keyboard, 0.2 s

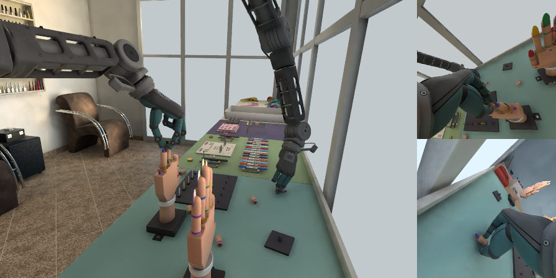R 262 410 794, -30 95 9, -28 0 -96, 9, tips 15 30 124, 16 64 125, 6 44 74, -10 40 66. L -99 187 597, -4 99 11, -99 -2 -15, 8, tips 15 -32 124, 23 -52 125, 6 -58 126, -10 -43 55. Camera 425, 1 28 96, 100 -2 0

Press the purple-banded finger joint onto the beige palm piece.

R> x5 thumb 0 3 0 index 0 -3 0 L> f3 x8
